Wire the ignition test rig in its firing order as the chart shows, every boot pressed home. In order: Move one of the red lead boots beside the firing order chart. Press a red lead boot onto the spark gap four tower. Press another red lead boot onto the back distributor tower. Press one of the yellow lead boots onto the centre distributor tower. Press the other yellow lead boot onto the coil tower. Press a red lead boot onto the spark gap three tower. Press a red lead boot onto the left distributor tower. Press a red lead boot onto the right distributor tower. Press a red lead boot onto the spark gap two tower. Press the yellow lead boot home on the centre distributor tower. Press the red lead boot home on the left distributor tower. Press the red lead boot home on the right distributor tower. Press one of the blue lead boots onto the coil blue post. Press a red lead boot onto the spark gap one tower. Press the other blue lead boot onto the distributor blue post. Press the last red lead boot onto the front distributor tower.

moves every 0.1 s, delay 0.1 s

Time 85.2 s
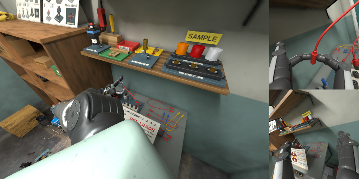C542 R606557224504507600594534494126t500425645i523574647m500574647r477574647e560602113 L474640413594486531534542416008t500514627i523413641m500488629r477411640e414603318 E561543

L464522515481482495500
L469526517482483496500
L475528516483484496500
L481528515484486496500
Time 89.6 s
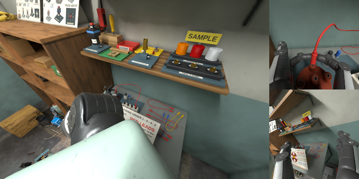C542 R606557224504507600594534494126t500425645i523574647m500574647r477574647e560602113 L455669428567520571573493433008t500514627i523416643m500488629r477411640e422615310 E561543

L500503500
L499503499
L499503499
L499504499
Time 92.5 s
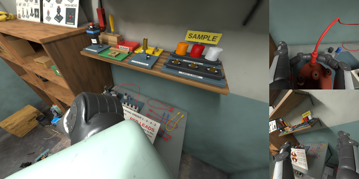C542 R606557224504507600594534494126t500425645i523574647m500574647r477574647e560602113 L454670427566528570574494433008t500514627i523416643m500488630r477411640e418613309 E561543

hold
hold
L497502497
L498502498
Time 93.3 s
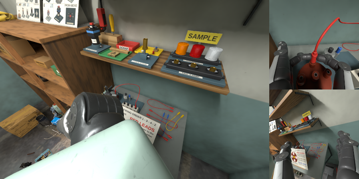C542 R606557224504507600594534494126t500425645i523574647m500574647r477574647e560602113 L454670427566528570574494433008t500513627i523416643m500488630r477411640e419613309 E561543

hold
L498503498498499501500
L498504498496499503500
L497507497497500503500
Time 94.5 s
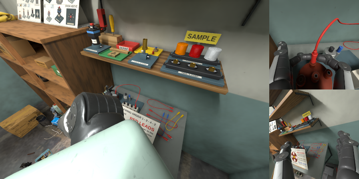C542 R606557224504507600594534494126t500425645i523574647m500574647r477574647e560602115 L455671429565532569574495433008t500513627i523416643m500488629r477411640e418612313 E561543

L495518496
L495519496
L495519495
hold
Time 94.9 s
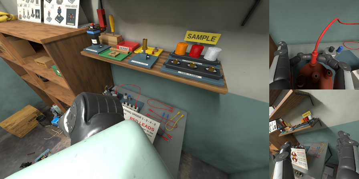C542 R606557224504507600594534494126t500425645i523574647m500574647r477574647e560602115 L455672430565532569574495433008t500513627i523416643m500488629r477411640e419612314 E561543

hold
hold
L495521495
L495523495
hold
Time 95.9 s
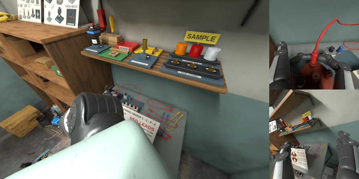C542 R606557224504507600594534494126t500425645i523574647m500574647r477574647e560602115 L454672430565532569574495433008t500513627i523416643m500488629r477411640e418612313 E561543

L495501496
L496501497
L497501496500500499500
hold
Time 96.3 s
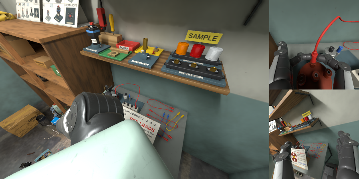C542 R606557223504507600594534494126t500425645i523574647m500574647r477574647e560602113 L454671427565532569574493433008t500514627i523416643m500488630r477411640e418612309 E561543

hold
hold
hold
L497501497
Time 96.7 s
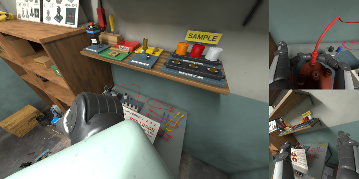C542 R606557224504507600594534494126t500425645i523574647m500574647r477574647e560602113 L454671427566531569574493433008t500514627i523416643m500488630r477411640e418612310 E561543

L497498497500499500500
L497494497501499499500
L497491497501500498500
L498490497
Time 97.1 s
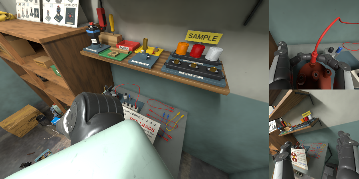C542 R606557223504507600594534494126t500425645i523574647m500574647r477574647e560602113 L454669427566529569574493433008t500513627i523416643m500488630r477411640e418612308 E561543

L498494497501500499500
hold
hold
hold
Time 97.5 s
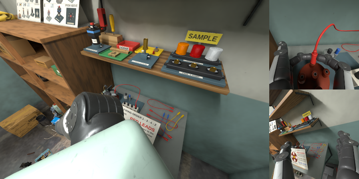C542 R606557224504507600594534494126t500425645i523574647m500574647r477574647e560602114 L454668427566528570574493433008t500513627i523416643m500488630r477411640e418613308 E561543

hold
hold
L500500499
hold
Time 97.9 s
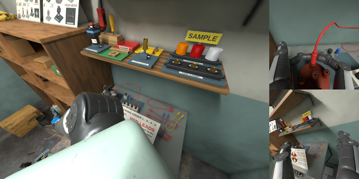C542 R606557224504507600594534494126t500425645i523574647m500574647r477574647e560602113 L454668427566528570574493433008t500513627i523416643m500488630r477411640e418613308 E561543

hold
hold
hold
L501499500503500498500
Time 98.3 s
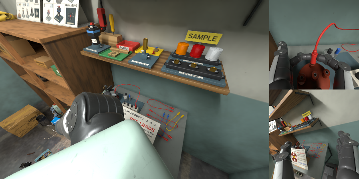C542 R606557224504507600594534494126t500425645i523574647m500574647r477574647e560602113 L454668427566528570574493433008t500513627i523416643m500488630r477411640e418613308 E561543

L501498500507500497500
L500499500508500496500
L500500500506500497500
L500500500503500498500
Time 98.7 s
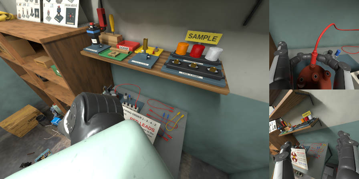C542 R606557224504507600594534494126t500425645i523574647m500574647r477574647e560602113 L454668427567518572574496432008t500513627i523416643m500488630r477411640e420615309 E561543

hold
hold
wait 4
L500500499504500496500
L500502498507500492500
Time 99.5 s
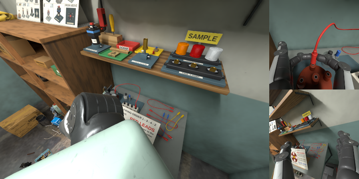C542 R606557224504507600594534494126t500425645i523574647m500574647r477574647e560602113 L454668427567516572574496432008t500513627i523416643m500488630r477411640e421615309 E561543

L500503499505500493500
L500502500502500497500
L501503500
L501503500
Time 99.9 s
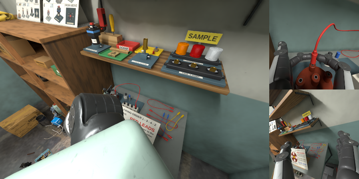C542 R606557224504507600594534494126t500425645i523574647m500574647r477574647e560602113 L454669427568507573573494432008t500513627i523416643m500488630r477411640e424616312 E561543

L500502500
L499503499
L499504499
L499505499
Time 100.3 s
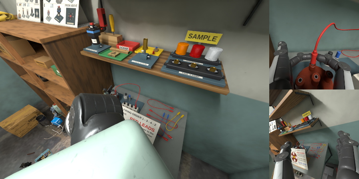C542 R606557224504507600594534494126t500425645i523574647m500574647r477574647e560602114 L455670428568506573573494432008t500513627i523416643m500488630r477411640e425616314 E561543

hold
hold
hold
L499504499498500501500
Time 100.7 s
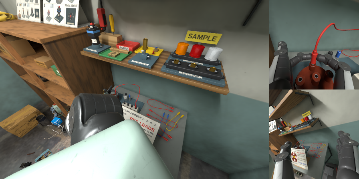C542 R606557224504507600594534494126t500425645i523574647m500574647r477574647e560602114 L455670428568506573573494432008t500513627i523416643m500488630r477411640e425616314 E561543

L500505499497500502500
L499508499
L499511499498500501500
L499514498
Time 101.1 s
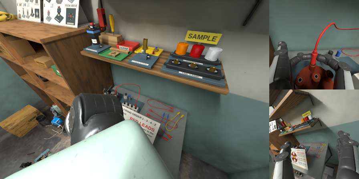C542 R606557224504507600594534494126t500425645i523574647m500574647r477574647e560602114 L455671428568509573573494432008t500513627i523416643m500488630r477411640e425616315 E561543

L498517498
hold
L499513499
hold
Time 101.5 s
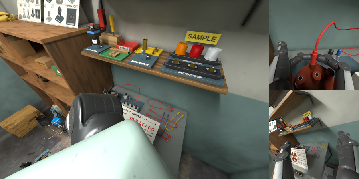C542 R606557224504507600594534494126t500425645i523574647m500574647r477574647e560602115 L455672429568509572573495432008t500513627i523416643m500488629r477411640e425616317 E561543

hold
hold
L499507499
L499503499499500500500
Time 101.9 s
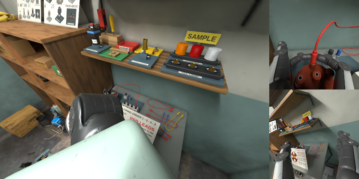C542 R606557224504507600594534494126t500425645i523574647m500574647r477574647e560602115 L455672429568509572573495432008t500513627i523416643m500488629r477411640e425616316 E561543

L499501499500500499500
hold
L500501499
hold
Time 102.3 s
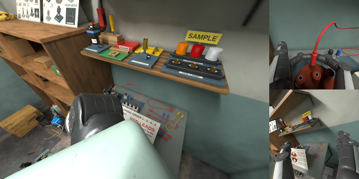C542 R606557224504507600594534494126t500425645i523574647m500574647r477574647e560602114 L455671428568509572573494432008t500513627i523416643m500488629r477411640e425616314 E561543

hold
L500499499
L500498499
hold
hold
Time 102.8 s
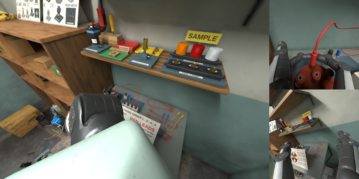C542 R606557224504507600594534494126t500425645i523574647m500574647r477574647e560602113 L455671427568509572573494432008t500513627i523416643m500488629r477411640e425616313 E561543

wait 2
Lt500489493m500519488
L500499499t500496498i500499499m500507497
Lt500501500i500499500m500501500
Lm500501500
Lt500501500i500498499m500500499
L500498499m500500499
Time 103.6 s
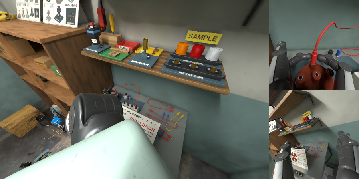C542 R606557224504507600594534494126t500425645i523574647m500574647r477574647e560602113 L455671427568509572573494432012t500515628i523416643m500486630r477411640e425616313 E561543

L498498497t500503500i500496498m500497500r500498498
L494497494t500504500m500497500
L489495488t500504500m500497500
L485493483501500500500t500502500i500494496r500495496
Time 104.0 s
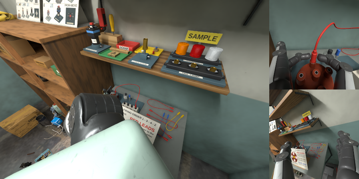C542 R606557224504507600594534494126t500425645i523574647m500574647r477574647e560602113 L452670425568509572573494432018t500518628i523414642m500483630r477413641e423616310 E561543

L482489478502500500500t500501501i500491493m500499500r500492494
L480483476504501500500i500493495r500485489
L481475474506501501500i500490492
L484467474509502501500i500490492r500491493
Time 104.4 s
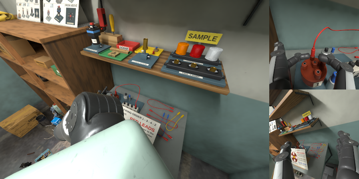C542 R606557224504507600594534494126t500425645i523574647m500574647r477574647e560602113 L444663415569506572573498431020t500519628i523409639m500482630r477404635e417614299 E561543

L490460476511503502500i500491493
L497456480512504502500i500494495r500496496e486488473
L506454484513505503500r500496496
L514454488513506505500i500496496r500496496
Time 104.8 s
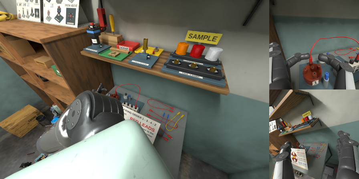C542 R606557224504507600594534494126t500425645i523574647m500574647r477574647e560602114 L443645406572497569569513429020t500520629i523403634m500482630r477402633e411610287 E561543

L524458492513508507500r500498498
L531463495513509508500i500497498r500495496
L539470498513510509500
L544477500512511510500i500496496
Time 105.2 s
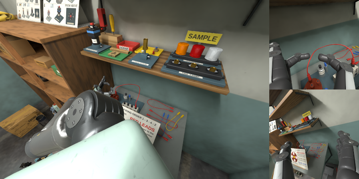C542 R606557224504507600594534494126t500425645i523574647m500574647r477574647e560602114 L456629404581494559557535426020t500520629i523401633m500482630r477401632e407605286 E561543

L549483502511512511500i500496496
L550489503510511511500r500498498
L553495503509510511500
L553499502509510512500
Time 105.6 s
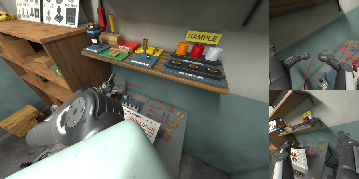C542 R606557224504507600594534494126t500425645i523574647m500574647r477574647e560602114 L478624404590501544537555425020t500520629i523398629m500482630r477399631e405602295 E561543

L553503501510510512500r500498498
L552506500509509511500
L551508498509509510500r500497497e506493531
L550510497509509510500
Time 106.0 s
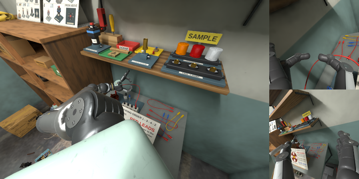C542 R606557224504507600594534494126t500425645i523574647m500574647r477574647e560602113 L501626404594510532516570430020t500520629i523398629m500482630r477399631e407599309 E561543

L548512496509508509500
L548513495510508508500
L548513493510508508500
L548514493511507508500
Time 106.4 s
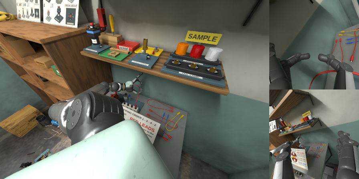C542 R606557224504507600594534494126t500425645i523574647m500574647r477574647e560602113 L522633402596519522498580440020t500520629i523398629m500482630r477400631e413599322 E561543

L548515492511507508500
L547516490512508508500
L548517490513508508500e523498530
L547518489514508508500
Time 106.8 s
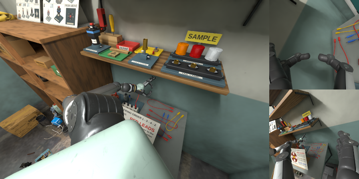C542 R606557224504507600594534494126t500425645i523574647m500574647r477574647e560602113 L543640399595526515482588457020t500520629i523398629m500482630r477400631e423599334 E561543

L546519488515509509500
L546519487516509510500
L545519486517509511500
L545520484517510511500
